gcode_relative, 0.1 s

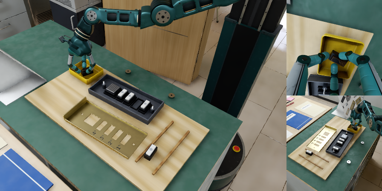R 499 -477 898, 0 0 -100, -95 31 0, 28, tips 0 -23 152, 19 11 152, -19 11 152. Base. Camera 1028 234 1591, -58 -42 -70, -62 78 4

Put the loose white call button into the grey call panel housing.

G91 G1 X0.1 Y0.4 Z0.8 A0.0 B0.0 C0.0 S32.9
